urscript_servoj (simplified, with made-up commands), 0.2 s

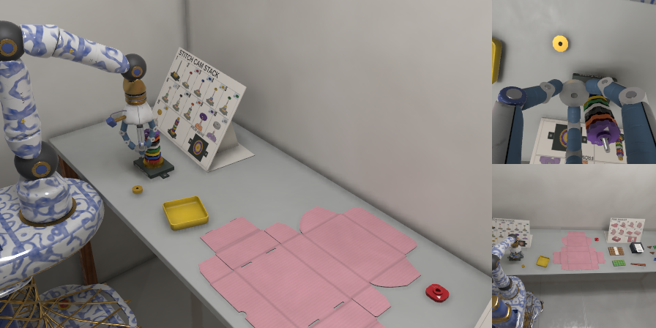R joints 8 -8 -3 126 0 62 -78, 348 -57 912, 0 0 -100, 38 92 0, 33, tips 0 -25 146, 22 12 146, -21 12 147. Torso joints 384. Base. Camera -276 -1291 1719, 54 64 -54, 77 -63 2
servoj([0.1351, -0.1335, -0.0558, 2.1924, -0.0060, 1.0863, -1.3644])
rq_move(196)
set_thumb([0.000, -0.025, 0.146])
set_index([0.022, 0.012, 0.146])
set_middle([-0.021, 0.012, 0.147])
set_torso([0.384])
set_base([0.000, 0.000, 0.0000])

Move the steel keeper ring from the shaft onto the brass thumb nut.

servoj([0.1765, -0.1363, -0.0891, 2.3145, -0.0113, 0.9658, -1.2861])
rq_move(222)
set_thumb([0.000, -0.018, 0.144])
set_index([0.013, 0.009, 0.143])
set_middle([-0.012, 0.007, 0.143])
